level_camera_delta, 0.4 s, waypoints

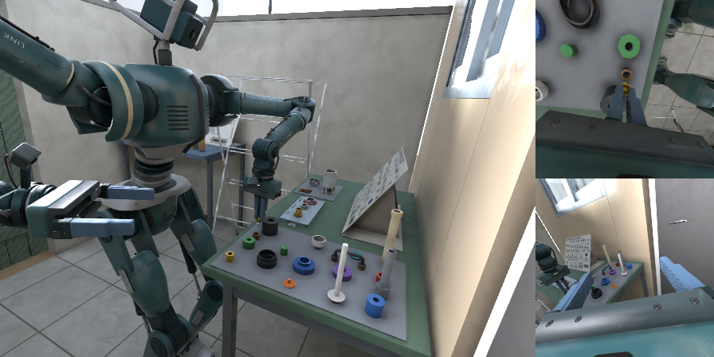R -193 194 394, 99 4 16, 16 0 -99, 110. L 2 380 776, -1 100 -1, -85 0 53, 8. Base. Camera 458, 2 31 95, 100 -7 0

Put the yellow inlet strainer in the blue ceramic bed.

R500500500 L601479614500500500492 B500500500
